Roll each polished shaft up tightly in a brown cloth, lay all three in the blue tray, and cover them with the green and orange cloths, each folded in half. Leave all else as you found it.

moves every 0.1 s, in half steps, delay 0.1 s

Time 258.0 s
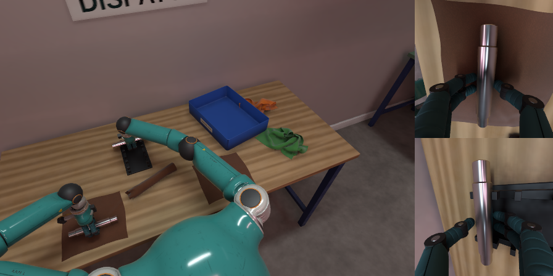C547 R408734467482588544534547419030t500476645i512523647m488524646e488686411 L394740358500600500461500592031t500526645i512478647m488478647e362661293

Rt500505500i500499500m500496500 Lt500503500
Rt500501500m500499500
Rt500511496i500491497m500492498
Rt500522490i500481493m500483494
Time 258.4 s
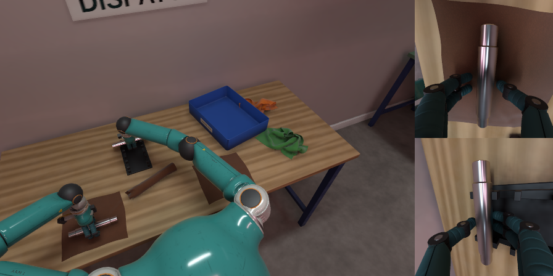C547 R408733466482588544534547419027t500478646i512523647m488522647e488686411 L394740358500600500461500592042t500531645i512472647m488472647e362661293

Rt500529485i500476490m500477491
Ri500477491
Ri500476491
Rm500477491
R501498498
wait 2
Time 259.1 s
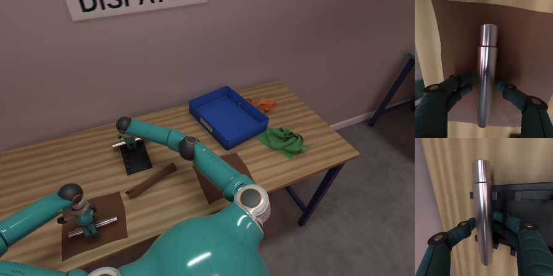C547 R408734467482588544534547419023t500480645i512521646m488521646e488686411 L394740358500600500461500592042t500531645i512471647m488471647e362661293

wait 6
R501494498 L501494498
R501488498 L501488498
R501482498 L500482500
R501474498 L501476498
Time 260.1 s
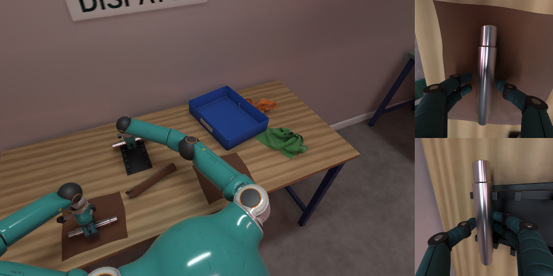C547 R408733467482588543534547419023t500481645i512521647m488521646e488685411 L394738358500600500461500592042t500531645i512471647m488471647e362661292

R500466497 L501472498
R500464497 L501472498
R501466496 L500474500
R501470496 L500476500
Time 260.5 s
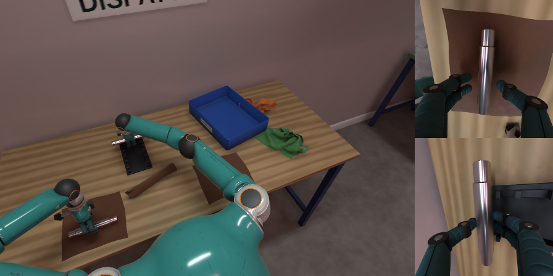C547 R409728466482588544534547419023t500481644i512521647m488521646e488683412 L394732358500600500461500592042t500531645i512471647m488471647e362659291

R500476497 L501480498
R500482497 L501486498
hold
hold
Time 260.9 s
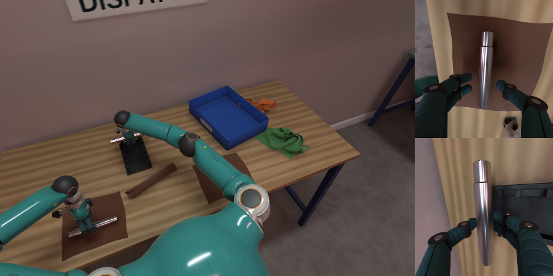C547 R408725466481588544534547419023t500481644i512521647m488521646e488681412 L394729358500600500461500592042t500531645i512471647m488471647e363658291

hold
hold
R501494498t500526488i500475490
hold
hold
L501498498
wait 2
L500500497
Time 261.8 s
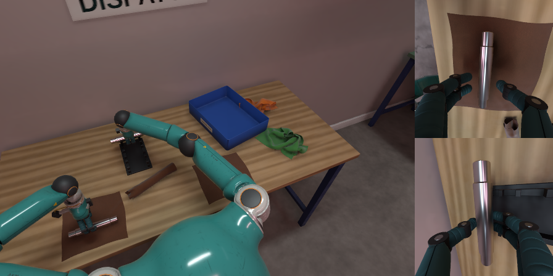C547 R408725466481588544534547419023t500481645i512521647m488521646e488681412 L394729358500600500461500592042t500531645i512471647m488471647e363658291

R507494495
R521492489498500499500
R532492485497500497500
R539490483496500499500e546496533
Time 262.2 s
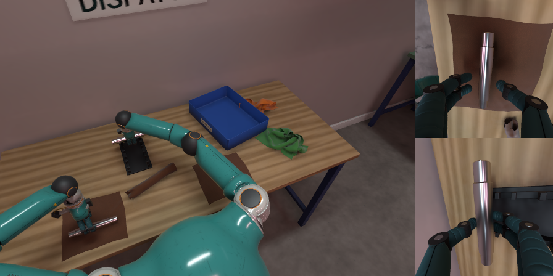C547 R411724465482588543535547419023t500481645i512521647m488521646e491682414 L394729358500600500461500592042t500531645i512471647m488471647e363658290

R541492480494500498500e546496530
R545492479494500498500e547500528
R545490479494500498500e547500525
R550490477494500498500e548500524
